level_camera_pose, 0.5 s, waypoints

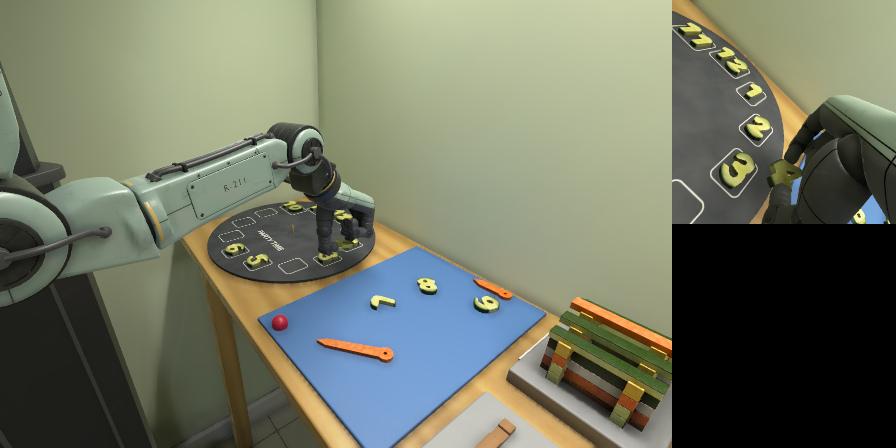R 14 357 615, 2 100 0, 68 -2 73, 14, tips 22 32 129, 23 78 130, 8 52 81, -13 50 72. Base. Camera 1270, 0 44 90, 100 0 0
R503589404502600500568498573014t500500500i500500500m500500500r500500500 B500500500

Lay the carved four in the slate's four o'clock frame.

R479597405500600502528498596012t500501499i500497499m500501499r500500499
